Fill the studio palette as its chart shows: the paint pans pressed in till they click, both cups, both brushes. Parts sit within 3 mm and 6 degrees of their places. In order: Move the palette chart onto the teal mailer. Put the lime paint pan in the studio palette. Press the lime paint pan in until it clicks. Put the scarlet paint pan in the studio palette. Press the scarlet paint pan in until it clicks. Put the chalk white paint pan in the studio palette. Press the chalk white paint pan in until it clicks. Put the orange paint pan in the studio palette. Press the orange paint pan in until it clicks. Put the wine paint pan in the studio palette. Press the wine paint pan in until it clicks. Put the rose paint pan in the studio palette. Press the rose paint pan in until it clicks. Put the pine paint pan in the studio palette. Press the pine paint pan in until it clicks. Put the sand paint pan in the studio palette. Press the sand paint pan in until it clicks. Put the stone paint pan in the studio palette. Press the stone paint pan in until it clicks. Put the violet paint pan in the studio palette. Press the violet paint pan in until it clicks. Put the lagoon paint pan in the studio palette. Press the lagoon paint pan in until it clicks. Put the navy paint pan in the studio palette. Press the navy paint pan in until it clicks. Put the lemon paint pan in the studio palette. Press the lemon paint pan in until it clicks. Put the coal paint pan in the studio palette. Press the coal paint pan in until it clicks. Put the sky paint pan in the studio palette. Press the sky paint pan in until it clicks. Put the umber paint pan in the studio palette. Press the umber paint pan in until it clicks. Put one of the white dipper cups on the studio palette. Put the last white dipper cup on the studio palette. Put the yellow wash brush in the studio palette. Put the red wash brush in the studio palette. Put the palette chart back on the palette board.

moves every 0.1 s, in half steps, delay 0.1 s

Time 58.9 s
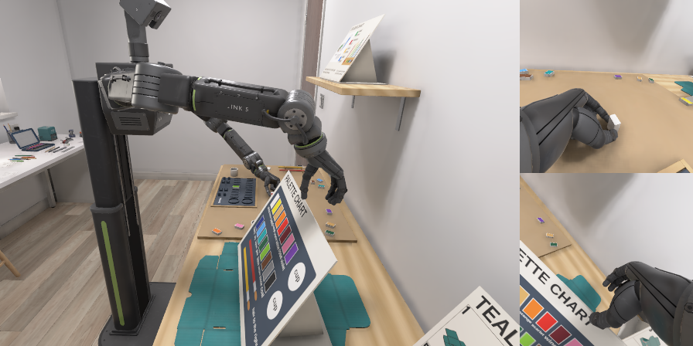C521 R533569396484599501597515520047t513509604i518569605m503569605r489569602l477571591e445515407 L517634535500564423400500500007t512474604i513448605m506462554r492464548l482465544e444571613

hold
Lt500496499i500503499
Lt499500500i500501500
Lt500501500i500499500
Lt500502500i500499500
Lt500502500i500498500
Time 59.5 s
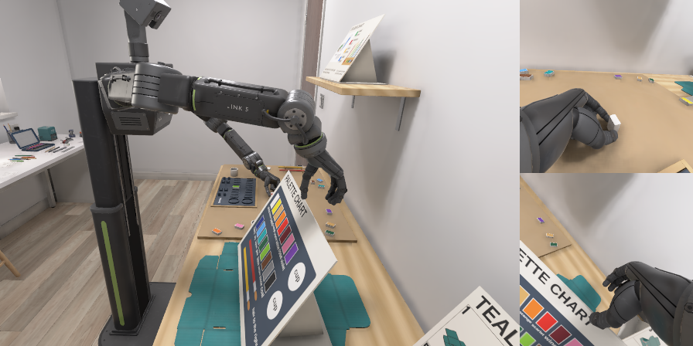C521 R533569396484599501597515520047t513509604i518569605m503569605r489569602l477571591e445515407 L517634535500564423400500500009t512476604i513446606m506462554r492464548l482465544e444571612

Lt500503500i500497500
Lt501508500i500491500m500500502r500501502l500500501
Lm500503504r500501504l500500503
Lm499501506r500501503
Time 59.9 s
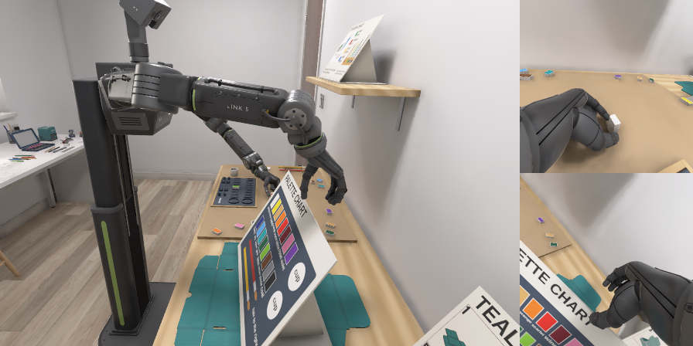C521 R533569396484599501597515520047t513509604i518569605m503569605r489569602l477571591e445515407 L517634535500564423400500500017t512481604i513440606m506462555r492465549l482465544e444571612

Lm499500506l501502504
Lr500500502
hold
Lm500500501l500500502
Lr500500502
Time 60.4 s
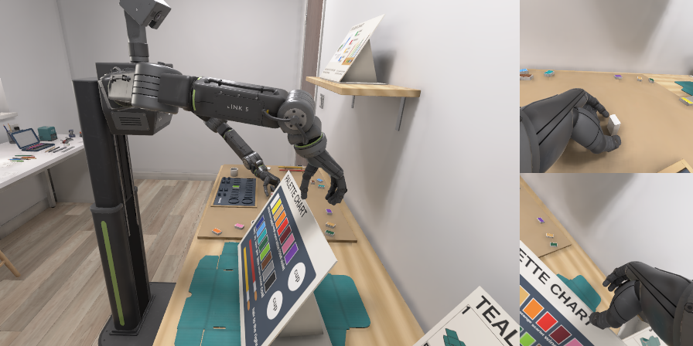C521 R533569396484599501597515520047t513509604i518569605m503569605r489569602l477571591e445515407 L517634535500564423400500500022t513485604i513437606m505463562r492466553l482467549e444571612

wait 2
L498496501508500500500r500501501
L498492499521500499500
L497488497535500499500
L497486495548500500500e514490495
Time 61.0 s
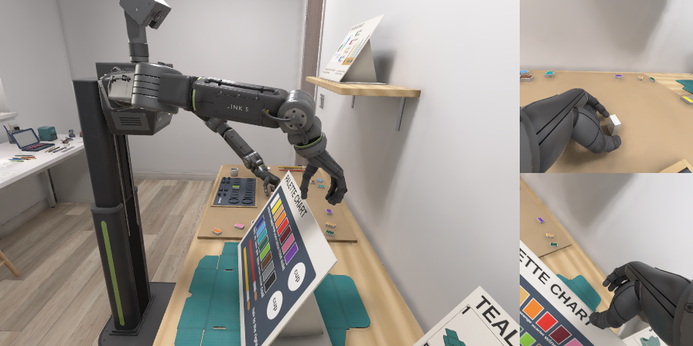C521 R533569396484599501597515520047t513509604i518569605m503569605r489569602l477571591e445515407 L517634535500567426400500500022t513485604i513437606m505463562r492466555l482467550e444571613

L498484493556500500500e524486488
L500484492562500500500e537482479
L499484489566500499500e542482466
L497488489570500500500
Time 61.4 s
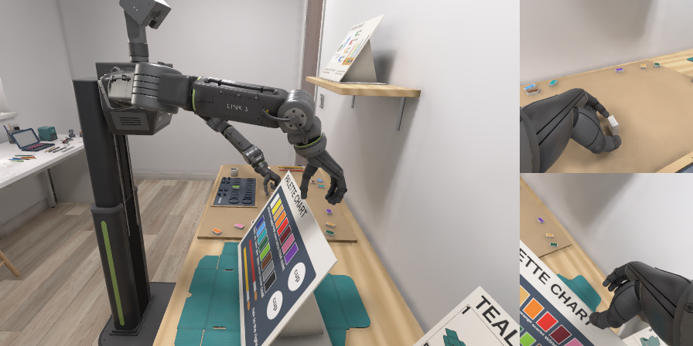C521 R532569396484599501597515520047t513509604i518569605m503569605r489569602l477571591e445515407 L517633535500585447400500500022t513485604i513437606m505463562r492467555l482467550e446569612

L497490489575500499500
L497492487577500500500
L498494485577500500500
L497498487577500500500
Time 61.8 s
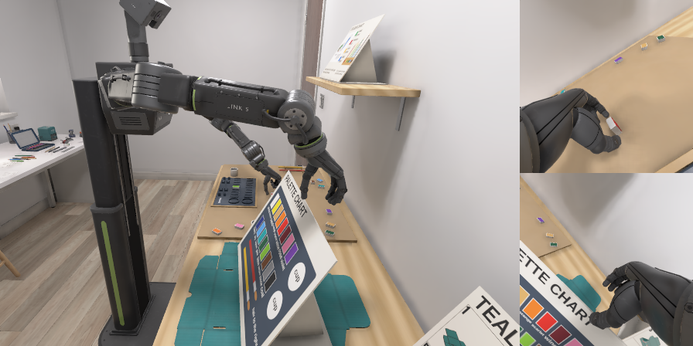C521 R533569396484599501597515520047t513509604i518569605m503569605r489569602l477571591e445515407 L517632534501599483400501500022t513485604i513437606m505463562r492467555l482467550e453567604

L497502487576500502500e548488397
L496504484574502501500e551474387
L494508482570502502500e567434373
L495508486568502502500e569408357
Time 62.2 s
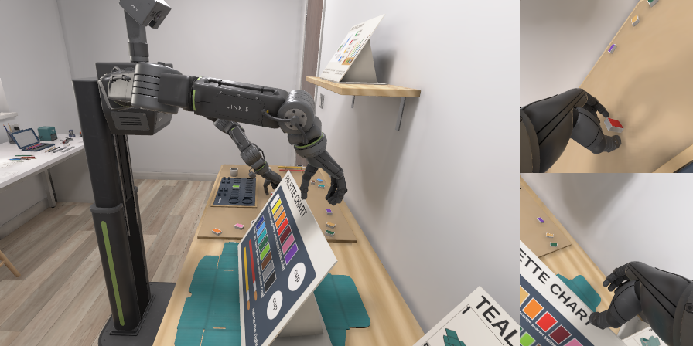C521 R533569396484599501597515520047t513509604i518569605m503569605r489569602l477571591e445515407 L517632533500597523400500500022t513485604i513437606m505463562r492467555l482467550e461566589

L502506494563500498500e555406349
L506502502558498499500e529428353
L508498502544498497500e507454380
Le498476421
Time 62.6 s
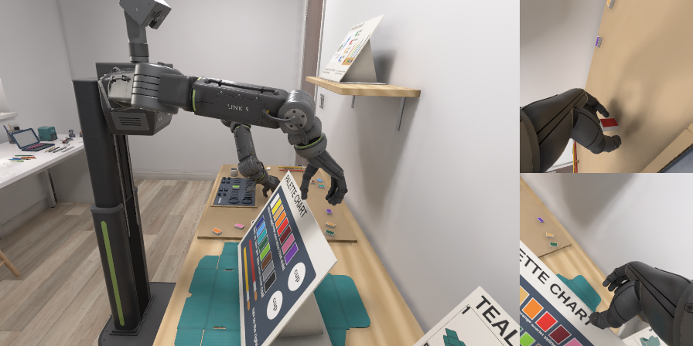C521 R533569396484599501597515520047t513509604i518569605m503569605r489569602l477571591e445515407 L516634532500584555400500501022t513485604i513437606m505463562r492467555l482467550e470553568

hold
L499496502504500499500
hold
hold
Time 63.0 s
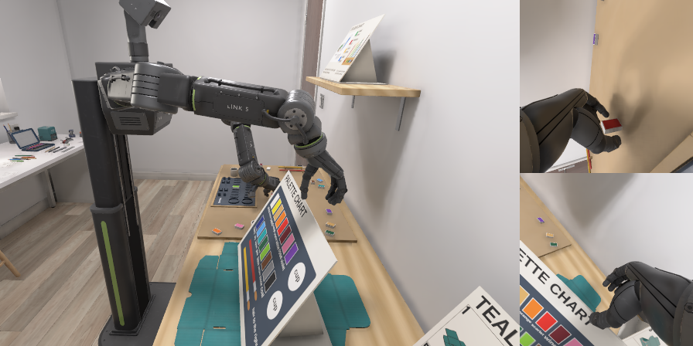C521 R533569396484599501597515520047t513509604i518569605m503569605r489569602l477571591e445515406 L517634532501577564400500501022t513485604i513437606m505463562r492467555l482467550e470550558

hold
Lt500495501i500505500
hold
Lt500496500i500506500
Lt500494500i500506500
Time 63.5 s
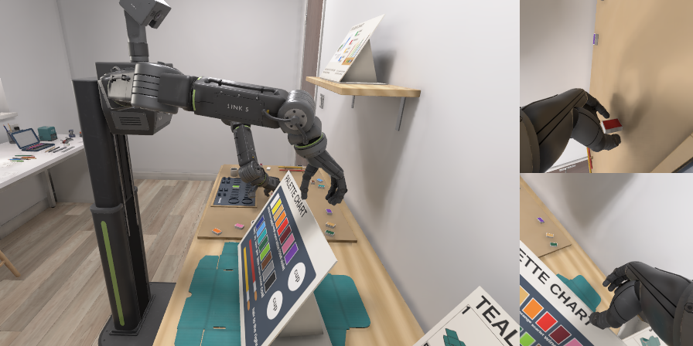C521 R533569396484599501597515520047t513509604i518569605m503569605r489569602l477571591e445515407 L517634532501577564400500501017t513482605i513440606m505463562r492467555l482467550e470550558

Lt500494500i500506500
Li500506500
Lt500495500i500506500
Lt500498499i500503499
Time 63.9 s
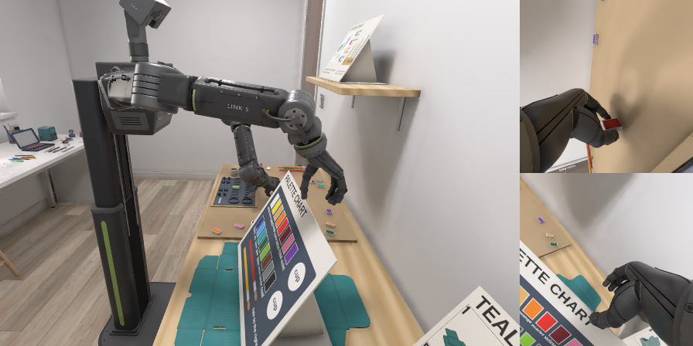C521 R533569396484599501597515520047t513509604i518569605m503569605r489569602l477571591e445515407 L517634532501577564400500501008t513476605i513446606m505463562r492467555l482467550e470550558

Lt500493498i501507498r500499499l500500499
Lt501488496i502512496m500500497r500500498l500500498
Lt501485495i502513495r500500497
Li502513495l501500498
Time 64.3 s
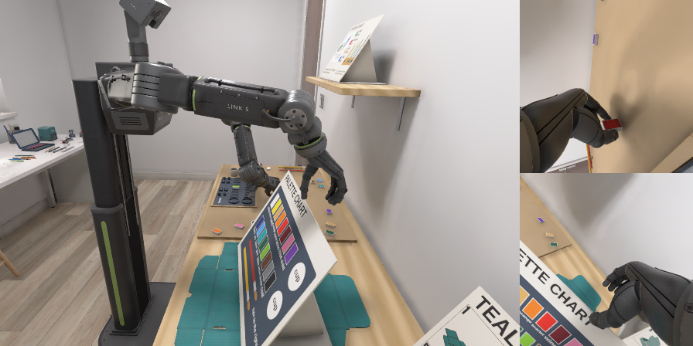C521 R533569396484599501597515520047t513509604i518569605m503569605r489569602l477571591e445515407 L517634532501577564400500501007t513475605i513448606m505463561r492466554l482467549e470550558

Li502514495m500500497r500500498l501500498
Lr500500498
Lm500500497r500500498l500500498
hold
Lm500500498r499500498l500500498
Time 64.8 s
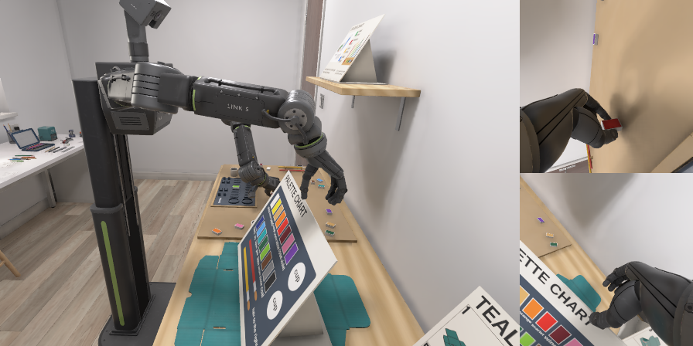C521 R533569396484599501597515520047t513509604i518569605m503569605r489569602l477571591e445515407 L517634532501577564400500501006t512474604i513448605m505463556r492467551l483467546e470550558

hold
Lt502486496m500500498r500499498l500499498
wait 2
L497486503m500499498r500499499l500499499
L497474503496498501500e511472505
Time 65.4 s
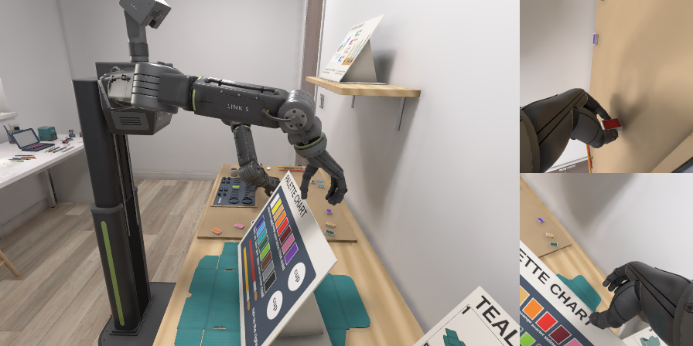C521 R533569396484599501597515520047t513509604i518569605m503569605r489569602l477571591e445515407 L517634532501577564400500501006t513474604i513448605m505463554r492466548l482466544e470550558

L498466508475492500500e519466544
L498468514451486497500e521464584
L499472518433480496500r499499499
L498478522423478494500
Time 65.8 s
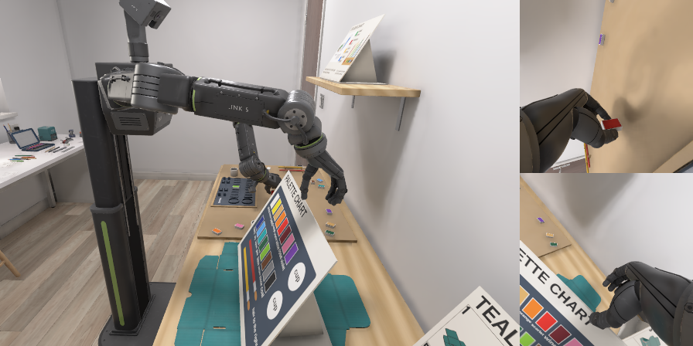C521 R533569396484599501597515520047t513509604i518569605m503569605r489569602l477571591e445515407 L517630533499583556400501498007t513474604i513448605m505462552r492465547l482465543e472545564

L498482524419476493500
L495488526418476490500
L495492528417476486500e472512629
L495498528417476484500e461522622
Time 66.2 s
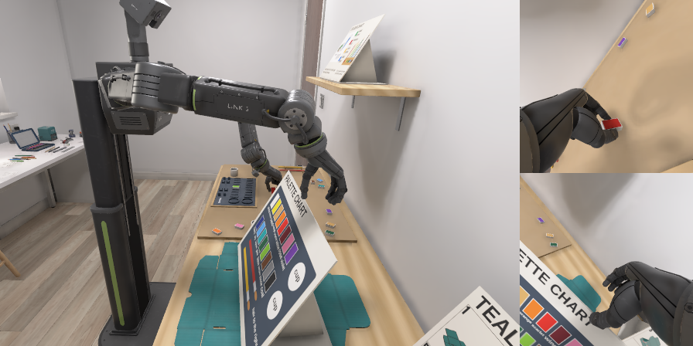C521 R533569396484599501597515520047t513509604i518569605m503569605r489569602l477571591e445515407 L517628535498598518401501486007t513474604i513448605m505462552r491464547l482465543e473543584

L493500527418476480500e451534613
L493506527419476478500e439548604
L491510527419478476500
L491516525420478474500
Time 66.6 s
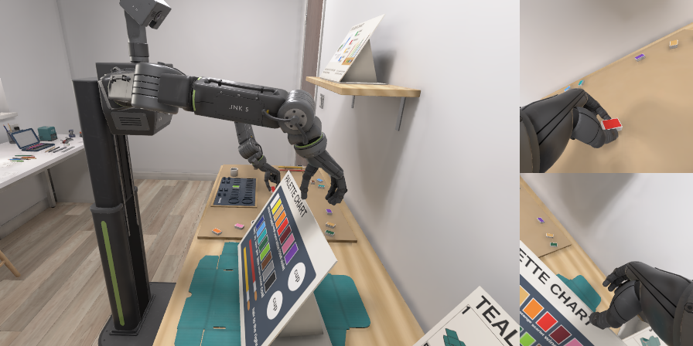C521 R533569396484599501597515520047t513509604i518569605m503569605r489569602l477571591e445515407 L517628537508597475404501472007t513474604i513448605m505462552r491464547l482465543e466547602

L490524522426480474500
L490532520436482475500e409600540
L491536518457486482500e424586519
L493534512e445564504
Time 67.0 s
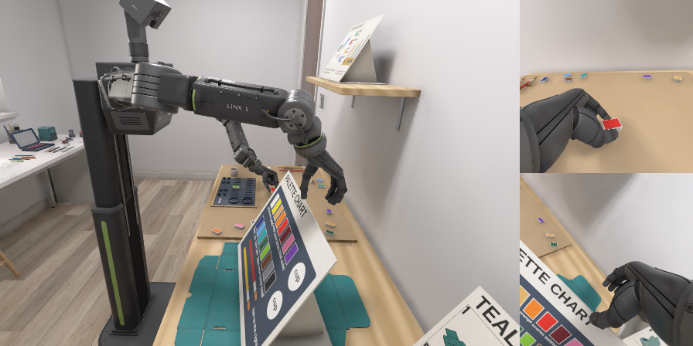C521 R532569396484599501597515520047t513509604i518569605m503569605r489569602l477571591e445515407 L516630538524577441408500462007t513474604i513448605m505462552r491464547l482465543e453559613

L496528507e466542495
L497520503497498497500e479530492
hold
L497506503
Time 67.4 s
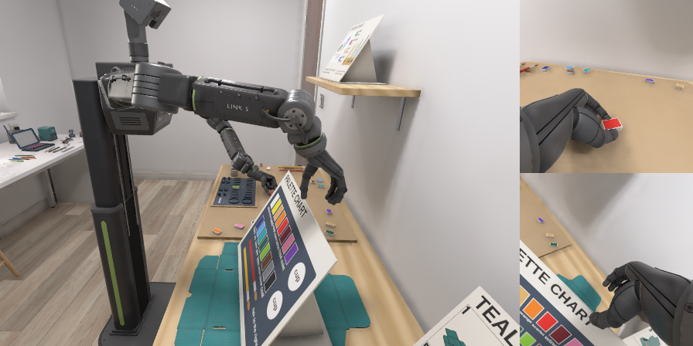C521 R533569396484599501597515520047t513509604i518569605m503569605r489569602l477571591e445515407 L516635540529570435409500458007t513474604i513448605m505462552r491464547l482465543e446568613

hold
hold
hold
hold
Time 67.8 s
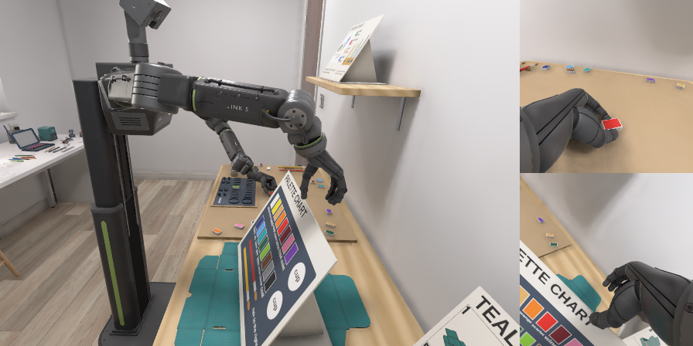C521 R533569396484599501597515520047t513509604i518569605m503569605r489569602l477571591e445515407 L516636540530570435409500458007t513474604i513448605m505462552r491464547l482465543e445569613

L498500499t500493498i501507498
L498502499t499500500i500501500e495508497
Lt500501500i500499500
Lt501501500i500498500
Lt500502500i500498500
L499496502t500503500i500498500
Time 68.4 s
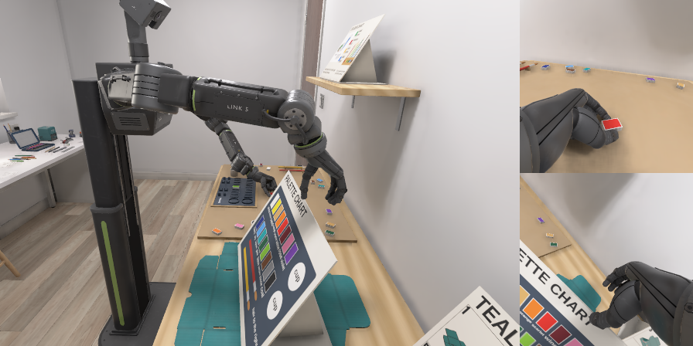C521 R533569396484599501597515520047t513509604i518569605m503569605r489569602l477571591e445515407 L516636540530570435409500458009t513476605i513446606m505462552r491464547l482465543e445570613

L498484501t500508500i500492500m500501504r500500502l500500502
L497470503t500513500i500487500m500501505r500501503l500501503
L497456503m500500506r500502506l501502505
L498452501m500500505r500500504
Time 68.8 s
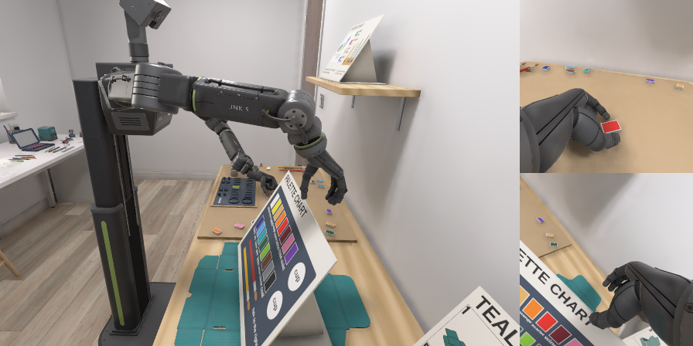C521 R533569396484599501597515520047t513509604i518569605m503569605r489569602l477571591e445515407 L516634540530570435409500458020t513483605i513438606m505463555r491465548l482465544e445569614

L499462502m500500505r500500502l500500503
Lr500500502l500500501
Ll500500501
Ll500500501
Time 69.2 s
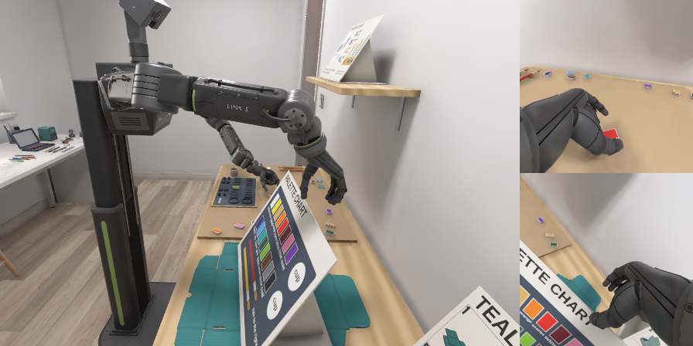C521 R533569396484599501597515520047t513509604i518569605m503569605r489569602l477571591e445515407 L516628540530570435409500458030t513490604i513432606m505463561r491466553l482467548e445567616

Lr500500502
Ll501500501
L498492501500502500500
L498454501502508501500
L499410502506514502500
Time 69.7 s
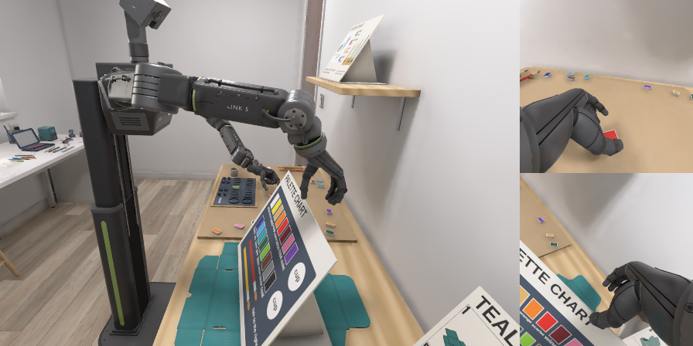C521 R533569396484599501597515520047t513509604i518569605m503569605r489569602l477571591e445515407 L516627540530570435409500459030t513490604i513432606m505463562r491466555l482467550e445566616

L501366502512524503500
L502338501515534506500e538372545
L502326499523550506500e543342541
L502324499529562508500e542320530
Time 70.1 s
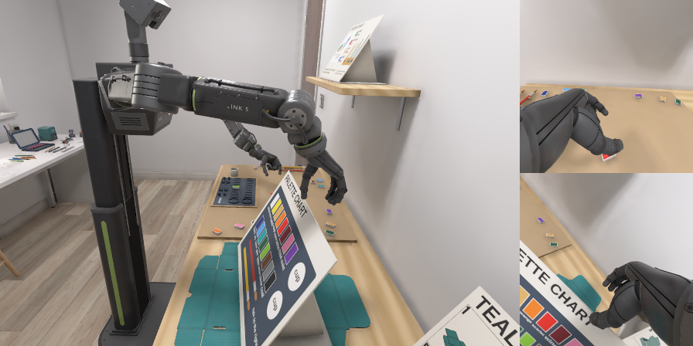C521 R533569396484599501597515520047t513509604i518569605m503569605r489569602l477571591e445515407 L516608540520574436404501470030t513490604i513432606m505463562r491466555l482467550e449555622

L501342496534570505500e539318510
Re505500503 L501362496537576502500e534318488
L503394497538580498500
L505420497537580493500
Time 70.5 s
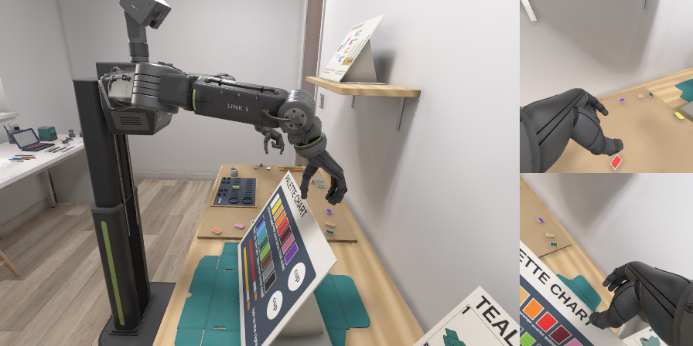C521 R533569396484599501597515520047t513509604i518569605m503569605r489569602l477571591e445515407 L516585539496585448400500507030t513490604i513432606m505463562r491466555l482467550e455528625

L505450497537580487500
L505478495536580483500
L502512494534580480500
L499542496531582477500
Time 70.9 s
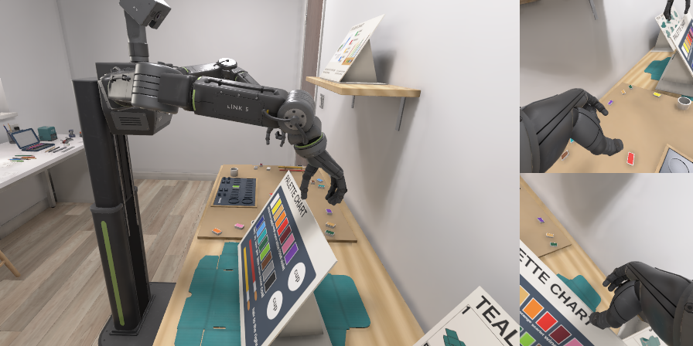C521 R533569396484599501597515520047t513509604i518569605m503569605r489569602l477571591e445515407 L517578539485594471412500548030t513490604i513432606m505463562r491466555l482467550e459511620

L497578495528582474500
L495610497526580472500
L495640497520574470500e523596467
L494658498516564471500e518606463
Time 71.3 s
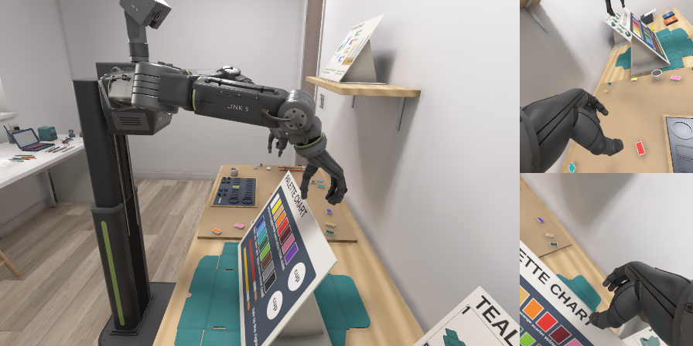C521 R533569396484599501597515520047t513509604i518569605m503569605r489569602l477571591e445515407 L517591539489599492441500581030t513490604i513432606m505463562r491466555l482467550e463519616

L494662500510544478500e512606462
L496652501e506600462
L495630503504510493500
L495604503
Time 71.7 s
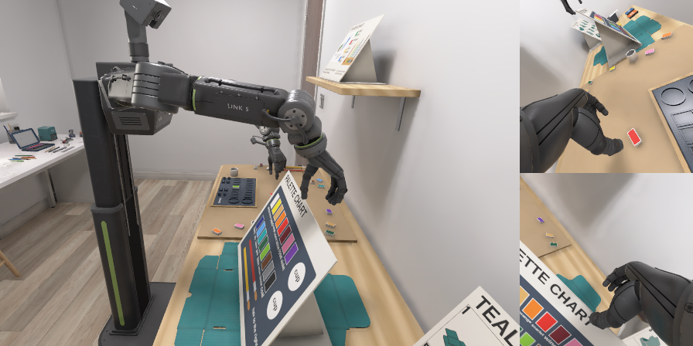C521 R533569396484599501597515520047t513509604i518569605m503569605r489569602l477571591e445515407 L517615539499600499462500593030t513490604i513432606m505463562r491466555l482467550e465535610

L497566503
L498534501
hold
hold
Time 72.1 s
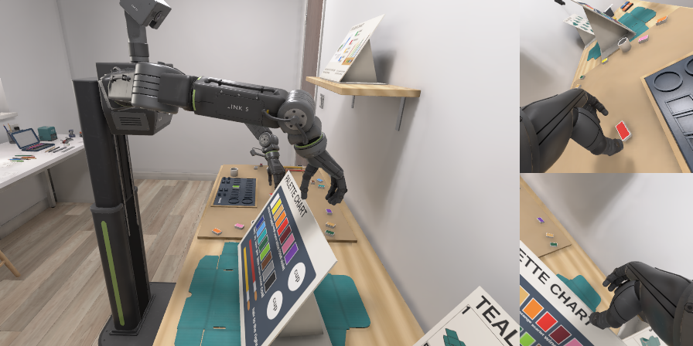C521 R533569396484599501597515520047t513509604i518569605m503569605r489569602l477571591e445515407 L517626539500600500463500593030t513490604i513432606m505463562r491466555l482467550e465544606

hold
hold
L496526501500498500500t500495500i500505500
L496552501498494499500
L494558500t500495500i500505500
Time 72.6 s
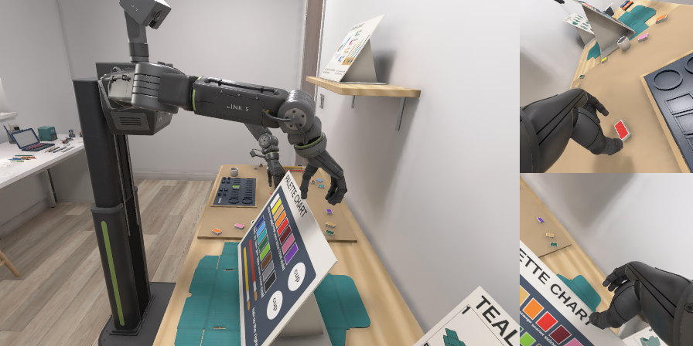C521 R533569396484599501597515520047t513509604i518569605m503569605r489569602l477571591e445515407 L517628539500600500462500593027t513488605i513434606m505463562r491466555l482467550e465545606

L496544501t500496500i500506500
L496524501t500496500i500506500
L498510501t500496500i500506500
Lt500496500i500506500
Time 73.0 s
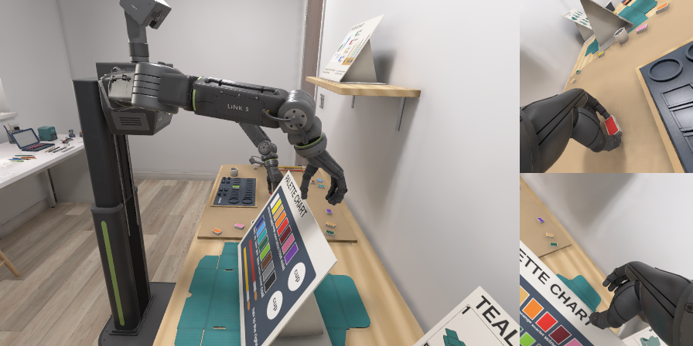C521 R533569396484599501597515520047t513509604i518569605m503569605r489569602l477571591e445515407 L516635539500600499461500592018t513483605i513441606m505463562r491466555l482467550e464551604

Lt500499500i500502500
Lt500495499i501506498
Lt500490498i501511497m500500498r500500498l500500498
L498498501t501486497i502514496m500500497
L498488501r500500498
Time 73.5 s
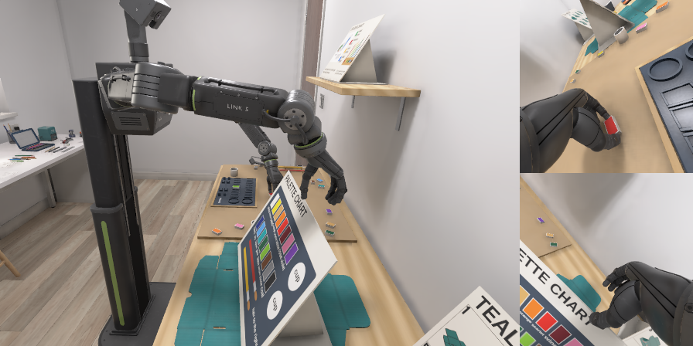C521 R533569396484599501597515520047t513509604i518569605m503569605r489569602l477571591e445515407 L516636539500600499460500592016t513482605i513443605m505463562r491466555l482467550e464551604

L498472508500496500500t501486497i502514496m500500497r500500498l501500498e509472506
L501446533502478501500r500500498e509432529
L503428565502454501500m500500497r500500498l501500498e503400551
L497428595500436500500e479414577
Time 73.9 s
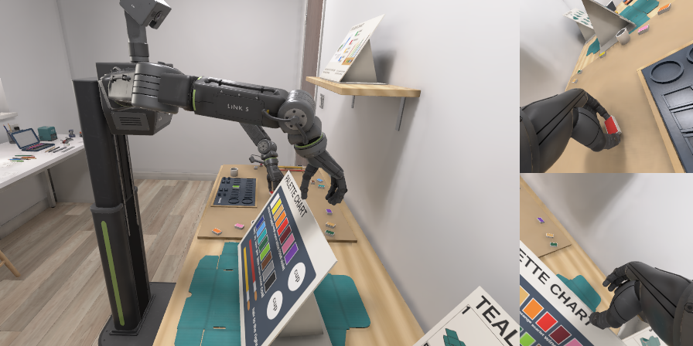C521 R533569396484599501597515520047t513509604i518569605m503569605r489569602l477571591e445515407 L517632540500600500458500591015t513482605i513444605m505463558r492466552l483467547e465547605

L487440608498426501500m500500498r500500498l500500498e447456598
L468460603498422501500m500500498r500500498e423508602
L456474588498418499500
L434490559501414498500m500500498r500499498l500499498
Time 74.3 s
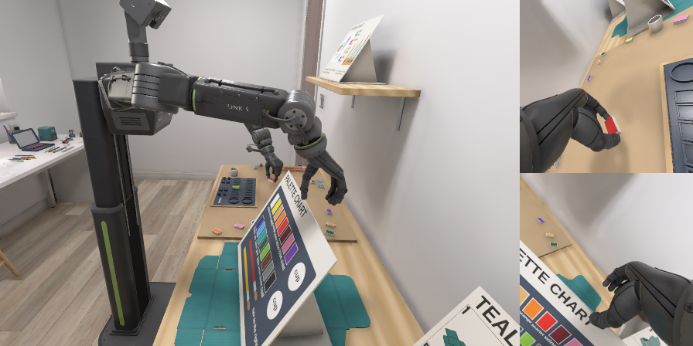C521 R533569396484599501597515520047t513509604i518569605m503569605r489569602l477571591e445515407 L516623555499600500429499570015t513482605i513444605m505463555r492466550l482467545e459538619

L420500528501412498500
L405512497501414498500
L398524473501420498500e474572489
L407536462499436498500i502513496m500499499r500499499l500499499e489570472
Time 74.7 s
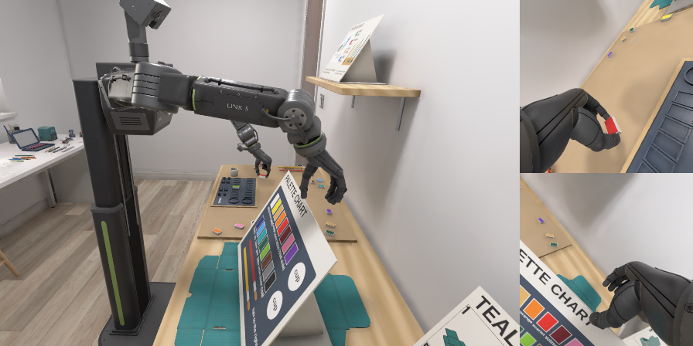C521 R532569396484599501597515520047t513509604i518569605m503569605r489569602l477571591e445515407 L504622561499600500405499532015t513482605i513444605m505463553r492465548l482466543e447547628

L425544463499454498500
L451540474501474498500
L473532486
hold
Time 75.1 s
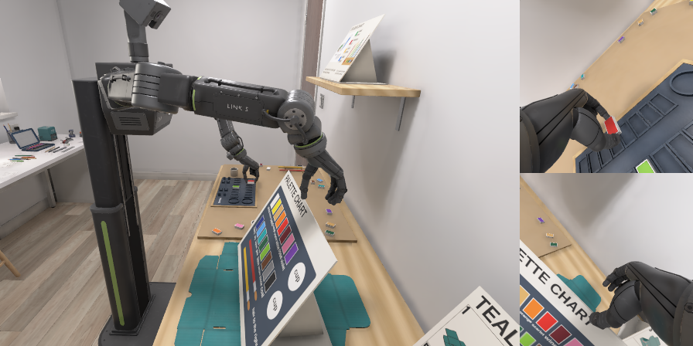C521 R533569396484599501597515520047t513509604i518569605m503569605r489569602l477571591e445515407 L492628556500600499400500503016t513482605i513444605m505462552r492464547l482465542e445557624

L494510498
hold
hold
hold
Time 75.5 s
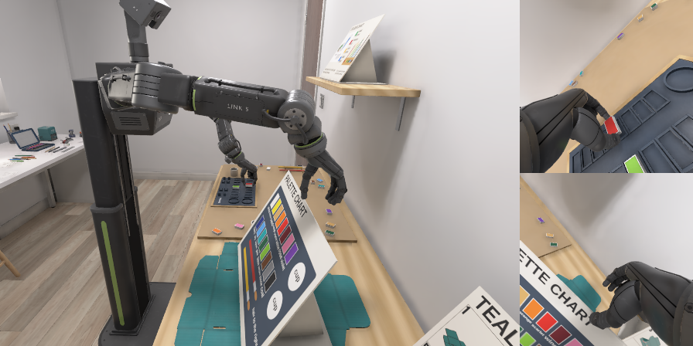C521 R533569396484599501597515520047t513509604i518569605m503569605r489569602l477571591e445515407 L491631555500600500400500501016t513482605i513444605m505462552r492464547l482465542e445559623

hold
L498504501498496499500
L498510501498494501500
L498516501t502485496
L499518502
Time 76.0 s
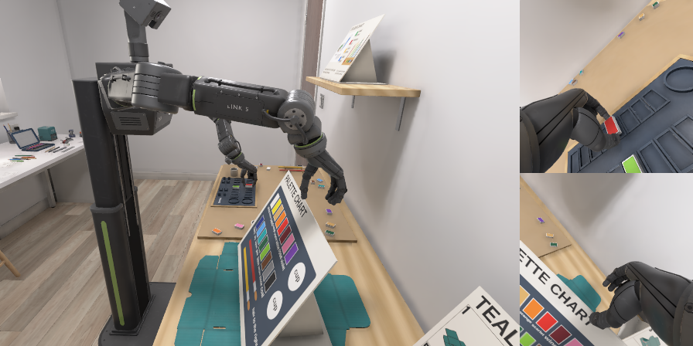C521 R533569396484599501597515520047t513509604i518569605m503569605r489569602l477571591e445515407 L490632555500600499400500499016t513482605i513444605m505462552r492464547l482465542e445559623

L501514502
L505508503
hold
hold
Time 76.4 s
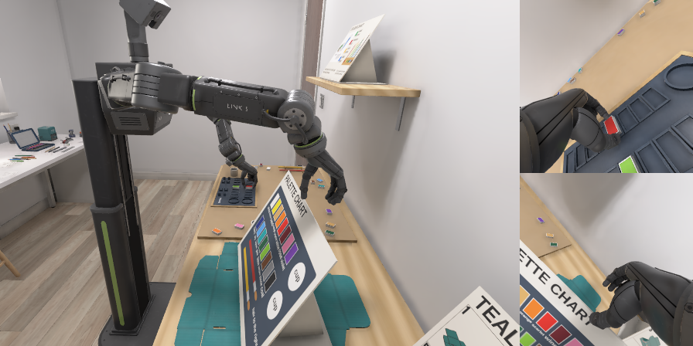C521 R532569396484599501597515520047t513509604i518569605m503569605r489569602l477571591e445515407 L491634555500600499400500498016t513482604i513445605m505462552r492464547l482465542e445560622

hold
hold
L498500501t501492499i501506499
L496500501t500499500i500499500
Lt500501500
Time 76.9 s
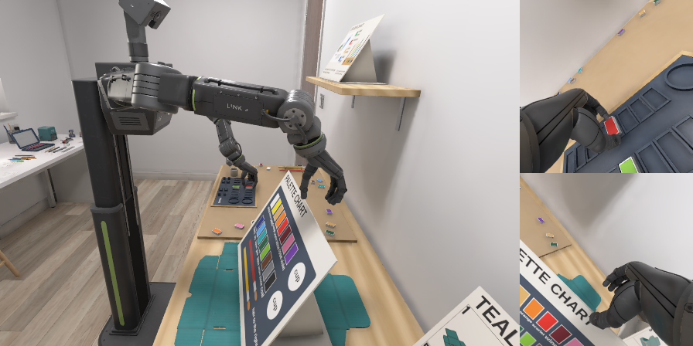C521 R532569396484599501597515520047t513509604i518569605m503569605r489569602l477571591e445515407 L491634555500600499400500498017t513483604i513445605m505462552r492464547l482465542e445560622

Lt500501500i500498500
Lt500502500i500498500
Lt500502500i500497500
Lt500506500i500491500m500501504r500500501l500502502
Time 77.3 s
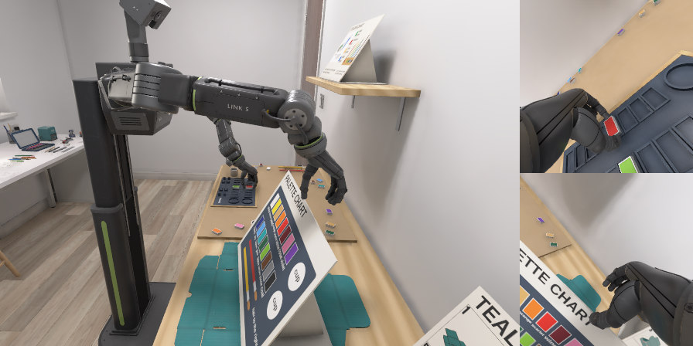C521 R533569396484599501597515520047t513509604i518569605m503569605r489569602l477571591e445515407 L491634555500600499400500498020t513485604i513442605m505462552r492464547l482465542e445560622

L497496503t500504500m500502506r500501505l500502504
L498484501500500506500t500502500m500502506l500501503
L495470503500500515500i499498500m500500505r500501502l501501505
L473468501499500527500t500499500m500500504r500500502
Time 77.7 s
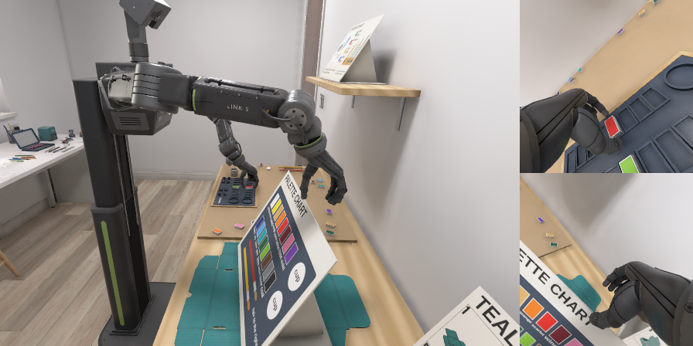C521 R533569396484599501597515520047t513509604i518569605m503569605r489569602l477571591e445515407 L491633555498600499400498498027t513489604i513434605m505464559r492465552l482467546e445560622

L451476499499500535500e512472507
L449502499500500531500m500500502
L465526499r500500502l500500501
L483532502
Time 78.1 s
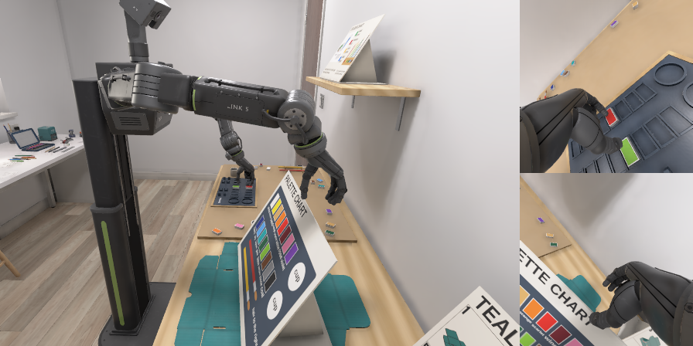C521 R533569396484599501597515520047t513509604i518569605m503569605r489569602l477571591e445515407 L484630555483598499402483498027t513488604i512433605m505464562r492465553l482468549e446556624

L489526501
L491516504r500501501
L491506504i502501502
L491504504
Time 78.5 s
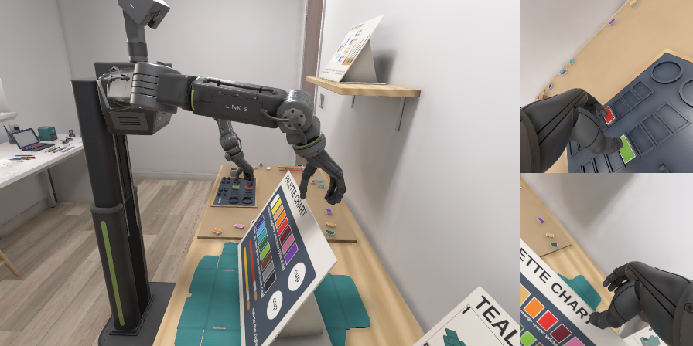C521 R532569396484599501597515520047t513509604i518569605m503569605r489569602l477571591e445515407 L484631555483598499402483498027t513488604i511432604m505464562r492466555l482468550e446557623

Li502502502
hold
Li502503500
Li502504500
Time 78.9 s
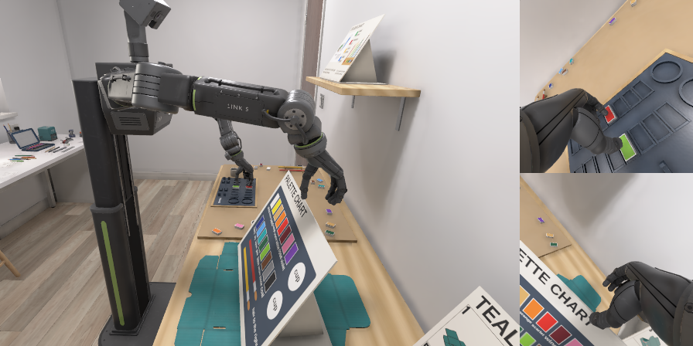C521 R533569396484599501597515520047t513509604i518569605m503569605r489569602l477571591e445515407 L484630555482598499402482498028t513488604i512431606m505464562r492467555l482468550e446557624

hold
L496506501t500502500i502503500
L494490500
L497474505499496502500
L509466529501476498500i500502500
L523468560502452494500i499499500
